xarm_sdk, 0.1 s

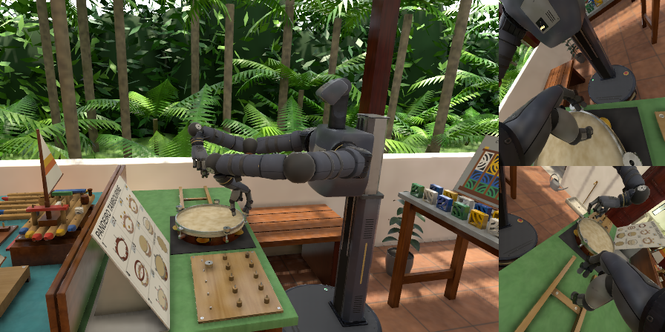R 597 -226 128, 0 0 -100, -20 98 0, 38, tips 15 20 124, 24 73 125, 6 73 125, -10 40 66, -22 39 59. L 474 163 96, 0 1 -100, 86 51 0, 40, tips 15 -19 125, 24 -74 126, 7 -74 125, -10 -41 66, -22 -39 59. Base. Camera 652 1300 581, -17 -95 -26, -99 17 4
right.set_servo_cartesian([596.7, -225.5, 127.9, -179.9, 0.0, -168.3])
right.set_gripper_position(339)
right.move_thumb(15.2, 20.1, 124.3)
right.move_index(23.6, 73.4, 125.2)
right.move_middle(6.1, 73.4, 125.1)
right.move_ring(-10.3, 40.0, 66.3)
right.move_little(-21.6, 39.3, 59.4)
left.set_servo_cartesian([473.9, 163.0, 95.9, 179.9, -0.3, 120.9])
left.set_gripper_position(357)
left.move_thumb(15.0, -19.0, 124.6)
left.move_index(23.9, -74.4, 125.7)
left.move_middle(6.6, -74.3, 125.4)
left.move_ring(-9.8, -40.6, 65.5)
left.move_little(-21.7, -39.4, 59.3)
base.move(0.0, 0.0, 0.0)

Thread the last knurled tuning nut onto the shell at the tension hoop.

right.set_servo_cartesian([596.6, -225.3, 128.4, -179.9, 0.0, -168.3])
right.set_gripper_position(338)
right.move_thumb(15.3, 19.8, 124.4)
right.move_index(23.7, 72.8, 125.5)
right.move_middle(6.1, 73.7, 125.3)
right.move_ring(-10.3, 40.1, 66.5)
right.move_little(-21.4, 39.3, 59.3)
left.set_servo_cartesian([488.8, 188.5, 95.5, 180.0, -0.3, 137.9])
left.set_gripper_position(361)
left.move_thumb(15.1, -18.3, 124.5)
left.move_index(23.9, -74.5, 125.7)
left.move_middle(6.7, -74.2, 125.4)
left.move_ring(-9.8, -40.6, 65.4)
left.move_little(-21.5, -39.5, 59.1)
